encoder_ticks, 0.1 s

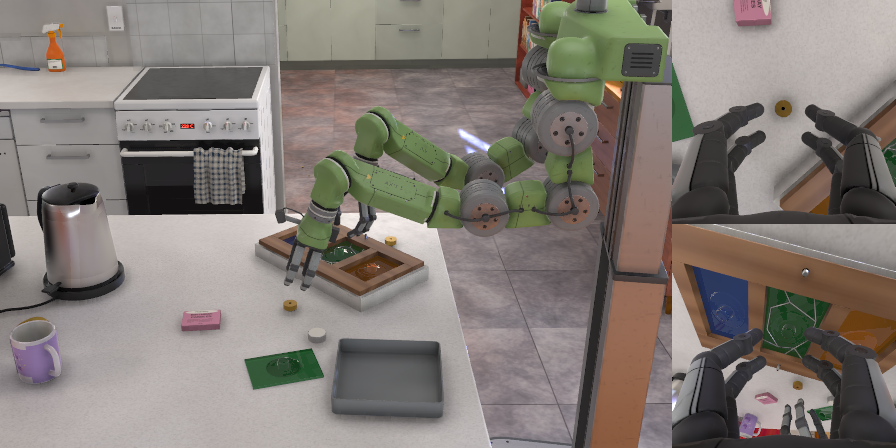R joints -27 7 43 76 127 139 -3, 545 38 103, 27 14 -95, -89 40 -20, 46, tips 18 -31 147, 18 31 146, -18 30 146, -18 -30 146. L joints 7 -10 81 39 35 -109 128, 608 263 86, 35 4 -94, 17 -99 2, 45, tips 18 31 147, 18 -30 147, -18 -30 147, -18 30 146. Torso joints 776. Base. Camera 229 1769 918, 17 -89 -42, -98 -19 -1
1741,2131,2542,2909,3492,3626,2010,46,18,-31,147,18,31,146,-18,30,146,-18,-30,146,2127,1940,2966,2492,2446,807,3504,45,18,31,147,18,-30,147,-18,-30,147,-18,30,146,776,0,0,2048

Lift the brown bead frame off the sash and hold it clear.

1733,2168,2487,2932,3518,3589,2191,46,18,-31,147,18,31,147,-18,30,146,-18,-30,146,2127,1940,2966,2491,2446,807,3504,45,18,31,147,18,-31,147,-18,-30,147,-18,30,146,776,0,0,2048
